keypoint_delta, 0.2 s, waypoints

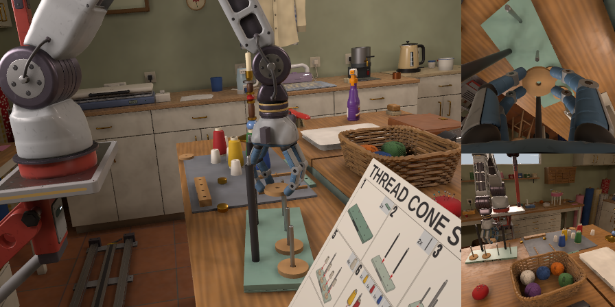R 75 318 858, 0 100 0, 85 0 -52, 37, tips 19 -26 146, 18 27 146, -18 31 146, -18 -30 146. Base. Camera 458, -2 27 96, 100 8 0

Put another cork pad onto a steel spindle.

R503500504512500493487500509t500506498i500491498m500489497r500510498
